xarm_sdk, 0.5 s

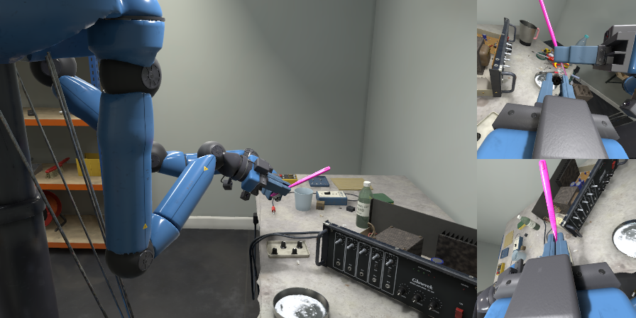R 487 -256 1013, 76 -45 -47, -64 -64 -42, 6. L 497 -211 979, -40 -90 -18, -90 35 25, 18. Base. Camera -277 -909 1393, 65 71 -28, 74 -67 0
right.set_servo_cartesian([487.0, -256.0, 1012.9, -137.8, -50.8, -80.2])
right.set_gripper_position(51)
left.set_servo_cartesian([496.6, -210.9, 979.0, 124.7, -72.0, -57.5])
left.set_gripper_position(165)
base.move(0.0, 0.0, 0.0)

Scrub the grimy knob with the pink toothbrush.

right.set_servo_cartesian([478.4, -250.3, 1004.8, -128.4, -54.1, -88.7])
right.set_gripper_position(0)
left.set_servo_cartesian([496.3, -211.5, 979.6, 100.5, -20.1, -28.0])
left.set_gripper_position(0)
base.move(0.2, 0.0, 0.0)
